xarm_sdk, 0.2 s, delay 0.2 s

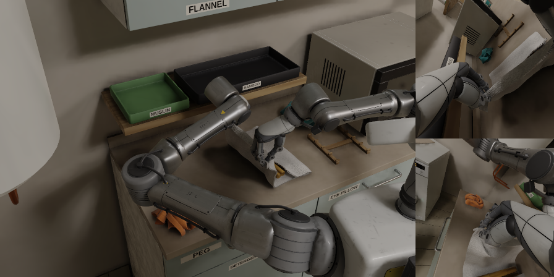R 510 128 157, 0 7 -100, 13 99 7, 0, tips 19 49 132, 28 61 136, 6 62 135, -11 55 131. L 703 182 169, 34 17 -93, -48 88 -2, 1, tips 17 -44 134, 25 -61 135, 6 -62 136, -11 -55 132. Base. Camera -419 521 996, 78 -18 -61, -23 -97 -1
right.set_servo_cartesian([510.5, 128.1, 157.3, 176.1, -0.3, 172.3])
right.set_gripper_position(0)
right.move_thumb(18.5, 49.0, 131.7)
right.move_index(27.8, 60.9, 135.6)
right.move_middle(6.1, 61.8, 135.4)
right.move_ring(-11.3, 54.7, 131.3)
left.set_servo_cartesian([702.9, 182.1, 168.8, -178.9, 22.0, -150.9])
left.set_gripper_position(10)
left.move_thumb(17.5, -43.8, 133.6)
left.move_index(25.1, -60.8, 135.3)
left.move_middle(6.4, -61.7, 135.9)
left.move_ring(-11.4, -55.1, 131.8)
base.move(0.0, 0.0, 0.0)

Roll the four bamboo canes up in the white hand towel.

right.set_servo_cartesian([511.8, 148.4, 137.1, 177.1, -0.2, 170.7])
right.move_thumb(22.5, 79.9, 113.5)
right.move_index(20.6, 38.1, 124.6)
right.move_middle(5.3, 49.1, 128.9)
right.move_ring(-11.3, 55.1, 131.1)
left.set_servo_cartesian([704.7, 206.3, 146.7, -178.1, 21.7, -150.5])
left.set_gripper_position(0)
left.move_thumb(18.5, -59.6, 127.2)
left.move_index(23.0, -50.9, 131.4)
left.move_middle(6.0, -55.3, 133.2)
left.move_ring(-11.4, -54.9, 131.7)
